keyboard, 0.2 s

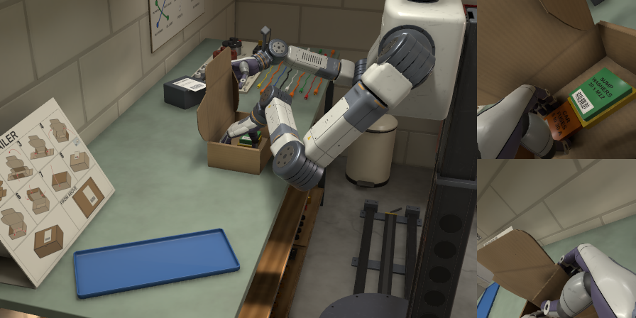R -25 675 1759, -27 34 -90, -95 4 30, 33, tips 14 8 124, 21 57 125, 4 54 126, -13 56 122, -27 62 109. L 18 847 1625, 0 100 1, 95 0 -32, 58, tips 14 -12 124, 21 -84 125, 4 -86 125, -13 -86 122, -27 -88 109. Base. Camera 1704, 1 47 88, 100 -1 0

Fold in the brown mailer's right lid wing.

R> a2 x5 index 0 -3 0 middle 0 -1 0 ring 0 -3 0 little 0 -4 0 L> z4
